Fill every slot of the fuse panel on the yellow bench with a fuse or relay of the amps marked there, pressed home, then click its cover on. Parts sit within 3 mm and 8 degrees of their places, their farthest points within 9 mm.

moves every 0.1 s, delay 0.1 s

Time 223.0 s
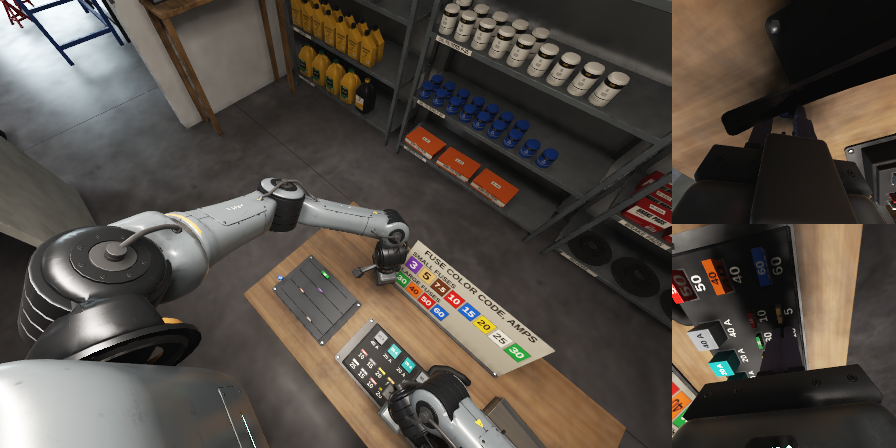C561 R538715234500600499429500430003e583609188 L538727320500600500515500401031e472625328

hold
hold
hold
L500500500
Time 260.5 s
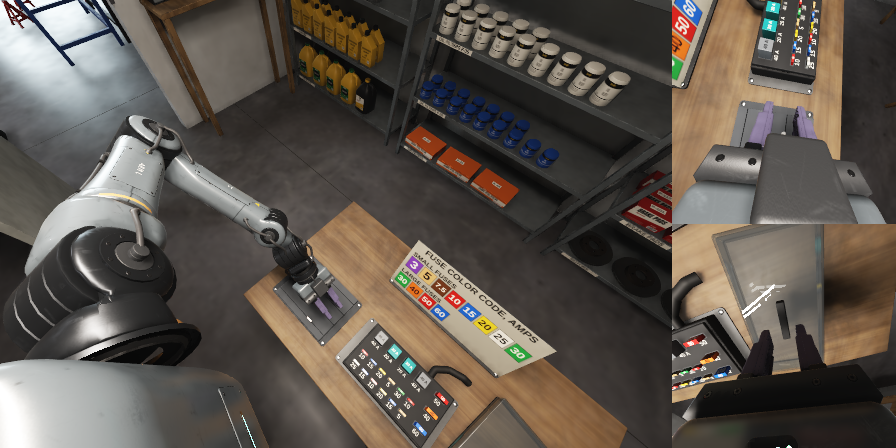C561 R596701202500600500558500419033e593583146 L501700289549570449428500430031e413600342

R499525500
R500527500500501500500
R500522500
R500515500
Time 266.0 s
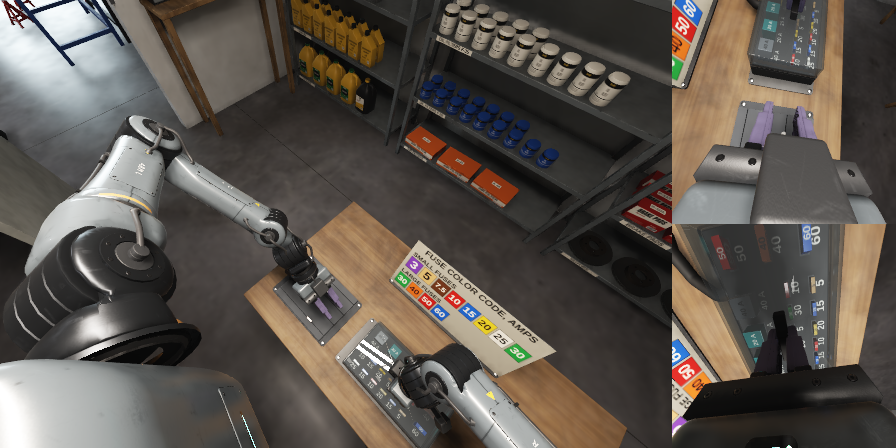C561 R543707247500600500429500430013e583604195 L501700289549570449428500430031e413600342

hold
hold
hold
R500498500
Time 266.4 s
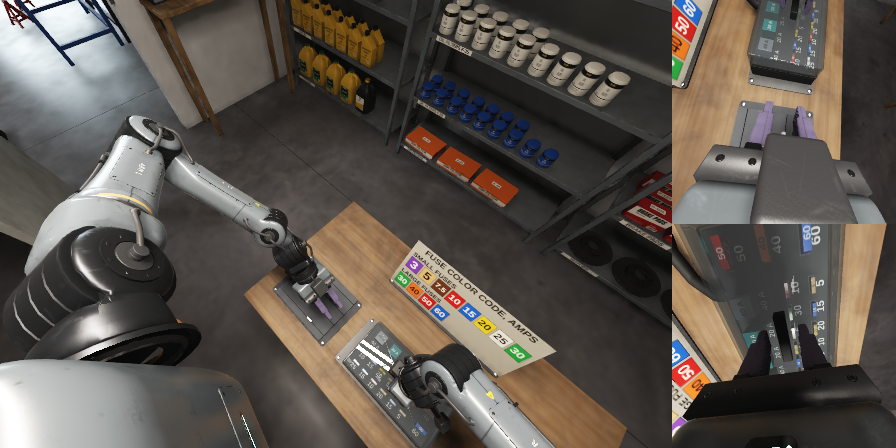C561 R543707247500600500429500430040e583604195 L501700289549570449428500430031e413600342

R500488500
R502478499
R508469493
R514465485e515474483
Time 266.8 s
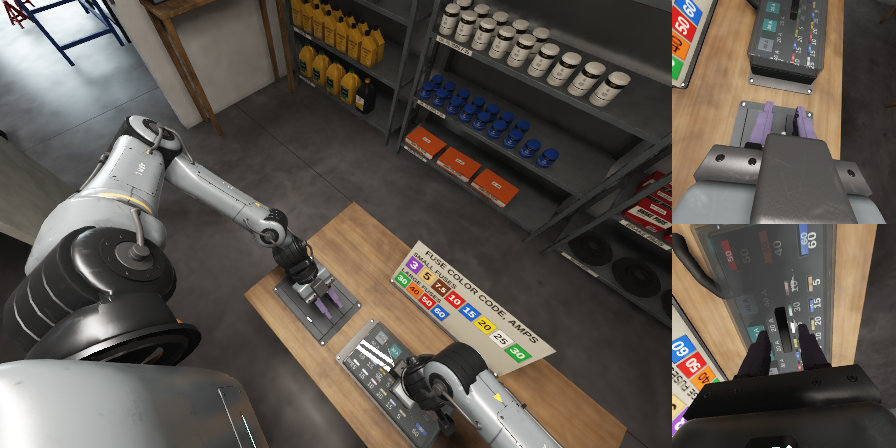C561 R544698245500600500429500430040e586599193 L501700289549571449428500430031e413600342

R519467480
R520473480e514474476
R515482484e511472484
R511488489
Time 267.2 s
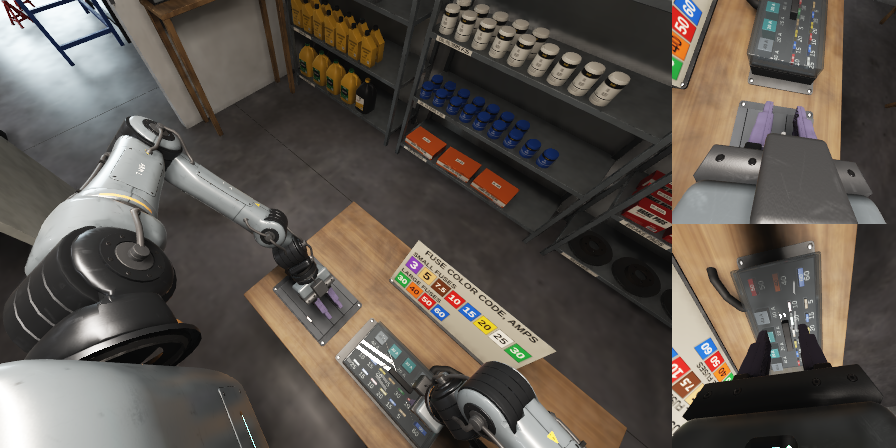C561 R552686237500600500429500430040e592587184 L501700288549570449428500430031e413600342

R505494495
hold
R500500500
hold
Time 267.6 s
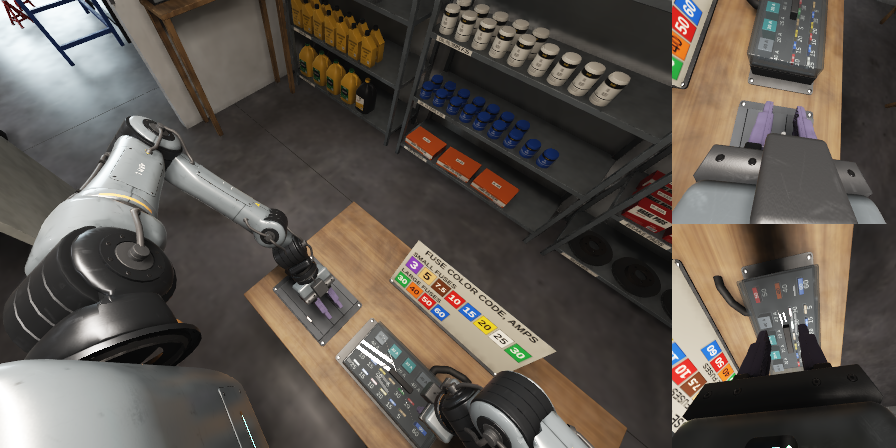C561 R553685236500600500429500430040e593585182 L501700289549570449428500430031e413600342

hold
hold
hold
hold
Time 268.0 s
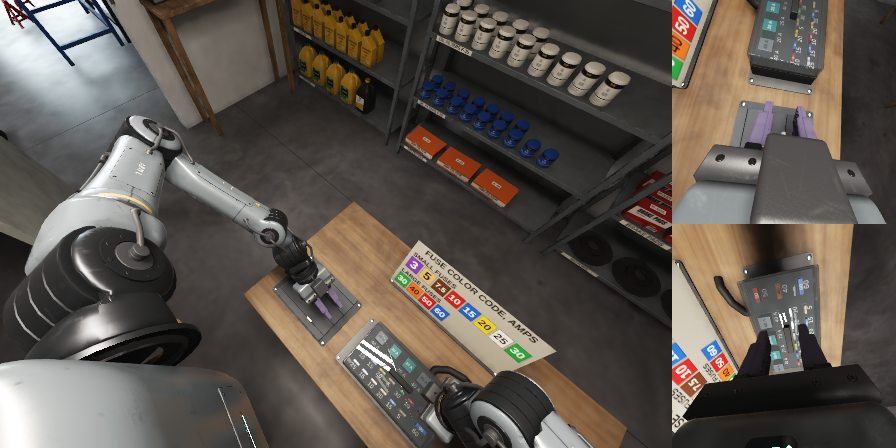C561 R554685236500600500429500430040e593585182 L501700289549570449428500430031e413600342

hold
hold
hold
hold
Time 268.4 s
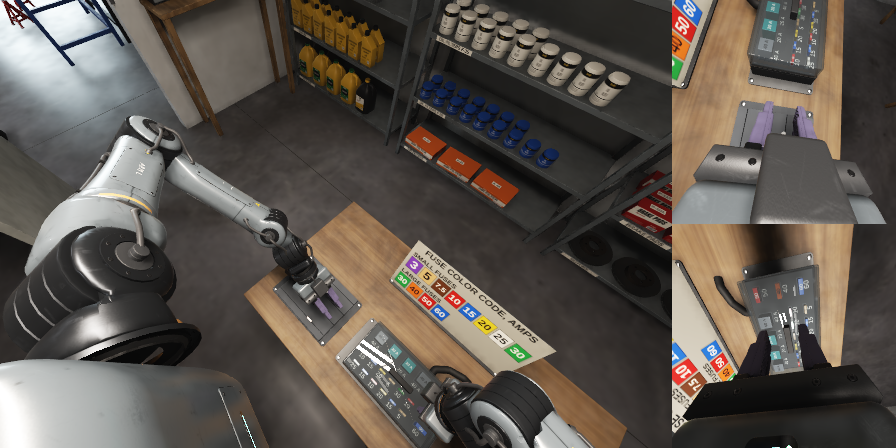C561 R554685236500600500429500430040e593585182 L501700289549570449428500430031e413600342

done
